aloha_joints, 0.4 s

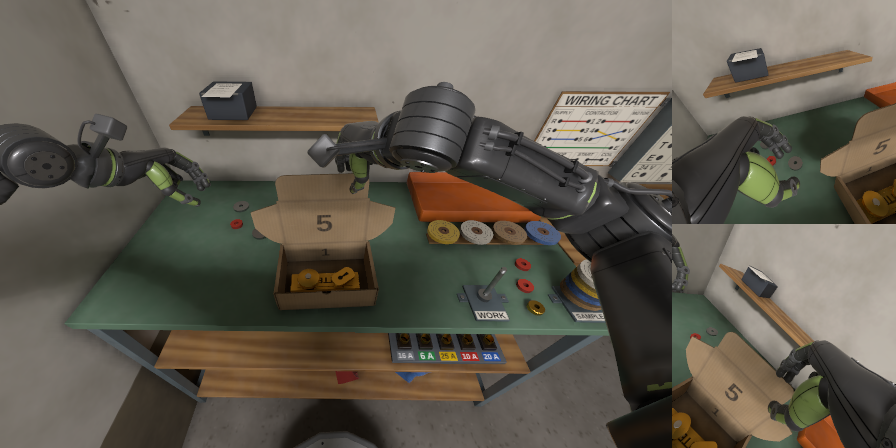R joints 86 32 -62 121 47 -90 62, 495 -45 336, 32 10 -94, 91 25 33, 33, tips 15 22 124, 24 70 125, 7 71 126, -10 41 66, -21 39 60. L joints 111 70 -106 105 92 -41 46, 536 258 280, 10 -49 -87, -99 -1 -11, 34, tips 15 -23 124, 24 -71 125, 6 -71 126, -10 -40 66, -21 -39 60. Torso joints 470. Base. Camera 105 -2 593, 72 -3 -69, -5 -100 0
[1.942, 1.228, -1.848, 1.840, 1.612, -0.719, 0.797, 0.35, 0.015, -0.023, 0.124, 0.024, -0.071, 0.125, 0.006, -0.071, 0.126, -0.010, -0.040, 0.066, -0.021, -0.039, 0.060, 1.494, 0.562, -1.090, 2.104, 0.817, -1.575, 1.087, 0.35, 0.015, 0.022, 0.124, 0.024, 0.070, 0.125, 0.007, 0.071, 0.126, -0.010, 0.041, 0.066, -0.021, 0.039, 0.060, 0.470, 0.000, 0.000, 0.000]

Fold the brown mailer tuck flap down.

[1.847, 1.167, -1.927, 1.823, 1.487, -0.563, 0.889, 0.35, 0.015, -0.022, 0.124, 0.024, -0.071, 0.125, 0.006, -0.071, 0.126, -0.011, -0.040, 0.066, -0.021, -0.040, 0.060, 1.474, 0.485, -1.139, 1.917, 0.658, -1.452, 1.049, 0.35, 0.015, 0.022, 0.124, 0.024, 0.071, 0.125, 0.007, 0.071, 0.126, -0.010, 0.041, 0.066, -0.020, 0.039, 0.060, 0.470, 0.000, 0.000, 0.000]
